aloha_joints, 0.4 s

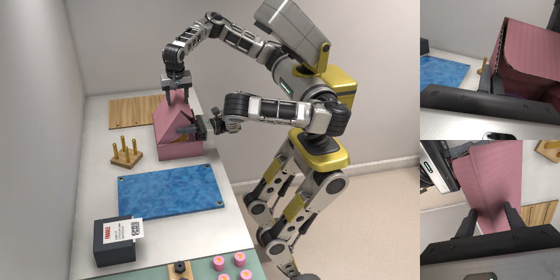R joints 119 29 -111 86 112 -94 -37, 476 -162 198, -3 -14 -99, 100 -3 -3, 55. L joints 99 -15 -132 99 15 -105 -43, 490 -69 128, 100 -1 4, -1 -100 2, 2. Torso joints 389. Base. Camera 656 1085 934, -19 -78 -59, -97 24 0
[1.724, -0.259, -2.304, 1.732, 0.263, -1.836, -0.748, 0.02, 2.069, 0.500, -1.934, 1.497, 1.952, -1.633, -0.640, 0.50, 0.389, 0.000, 0.000, 0.000]

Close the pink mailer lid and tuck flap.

[1.726, -0.259, -2.301, 1.731, 0.266, -1.835, -0.753, 0.00, 1.999, 0.441, -1.935, 1.341, 1.994, -1.695, -0.736, 0.50, 0.389, 0.000, 0.000, 0.000]
